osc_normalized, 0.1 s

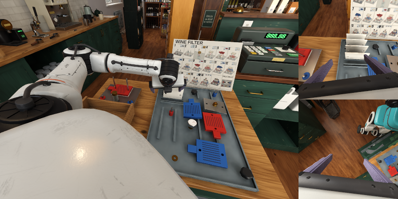R 360 -421 419, 0 0 -100, 0 100 0, 128. L 508 445 105, 45 44 -78, 78 -62 10, 128. Base. Head 54 41. Camera 119 68 505, 44 61 -66, 81 -59 0

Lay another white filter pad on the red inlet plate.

[0.000, 0.000, 0.000, 0.000, 0.000, 0.000, -1.00, 0.029, -0.046, -0.051, 0.053, 0.003, -0.040, -1.00, 0.000, 0.000, 0.000, 0.000, 0.000]
